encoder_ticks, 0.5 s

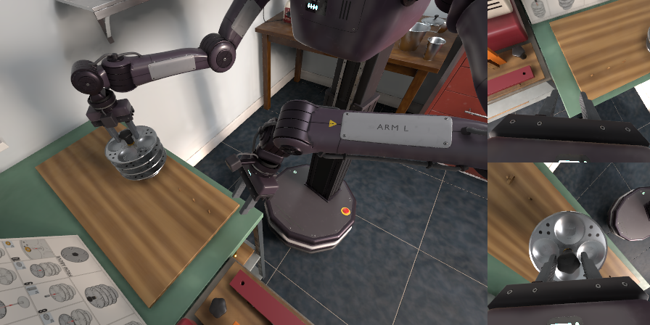R joints 43 7 6 58 6 -101 -76, 644 -326 977, 0 0 -100, -88 47 0, 47. L joints 60 43 -83 107 -53 -43 -62, 513 93 947, 48 -14 -86, -28 -96 0, 42. Torso joints 842. Base. Camera 659 354 1460, -35 -53 -77, -77 63 -9
2536,2127,2113,2706,2113,899,1179,47,2733,2537,1105,3266,1441,1558,1339,42,842,0,0,2048

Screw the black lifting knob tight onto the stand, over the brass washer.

2556,2126,2207,2676,1756,898,756,47,2733,2537,1105,3266,1441,1558,1339,42,842,0,0,2048
